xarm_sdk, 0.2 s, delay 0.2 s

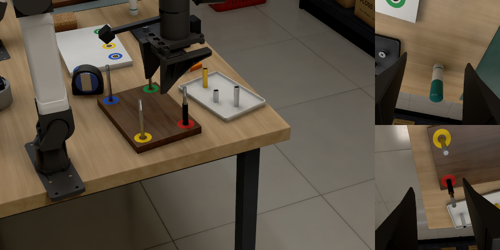R 275 -339 153, 0 3 -100, -4 100 3, 62. L 398 294 122, -2 -5 -100, 4 100 -5, 75. Camera -127 -1314 752, 36 75 -56, 89 -45 -2
right.set_servo_cartesian([275.2, -339.2, 153.0, 178.3, -0.1, -177.4])
right.set_gripper_position(703)
left.set_servo_cartesian([397.6, 293.5, 122.0, -176.8, -0.9, 177.9])
left.set_gripper_position(850)

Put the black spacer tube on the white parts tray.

right.set_servo_cartesian([330.3, -321.6, 138.7, 179.6, 3.9, -177.7])
left.set_servo_cartesian([397.6, 293.6, 122.0, -176.8, -0.9, 177.9])
